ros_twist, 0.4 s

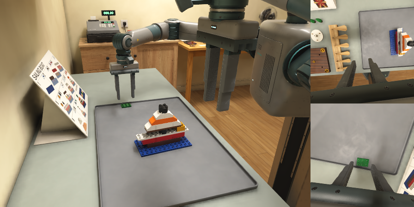R 668 -211 860, 0 0 -100, 94 35 0, 59. L 372 349 1093, 0 0 -100, 37 -93 0, 43. Camera 487 804 1295, 3 -91 -42, -100 -4 0

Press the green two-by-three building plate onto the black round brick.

right_twist: {linear: {x: 0.001, y: 0.002, z: -0.099}, angular: {x: 0.00, y: 0.00, z: 0.00}}
right_gripper: {position: 0.059}
left_twist: {linear: {x: 0.000, y: 0.000, z: 0.000}, angular: {x: 0.00, y: 0.00, z: 0.00}}
left_gripper: {position: 0.043}
